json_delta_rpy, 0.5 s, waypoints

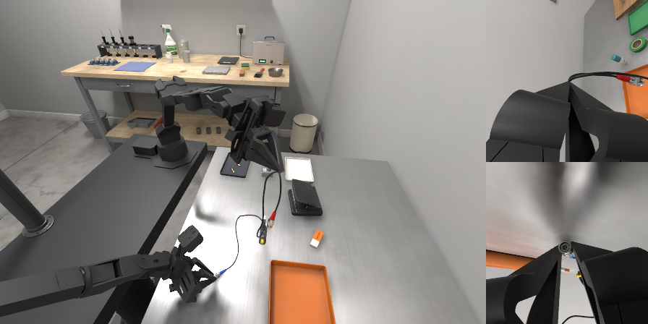R 429 -44 867, 62 37 -69, -70 66 -27, 13. L 569 15 1224, 72 -62 -30, -31 9 -95, 0. Camera 576 -293 1478, -18 76 -63, 98 22 -1

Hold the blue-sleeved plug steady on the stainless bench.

{"right": {"position": {"x": -0.3, "y": 0.2, "z": 0.8}, "rotation": {"roll": 0.1, "pitch": 0.1, "yaw": 0.0}, "grip": 0.04}, "left": {"position": {"x": 63.9, "y": 34.9, "z": -110.0}, "rotation": {"roll": 2.4, "pitch": 12.9, "yaw": 8.8}}}
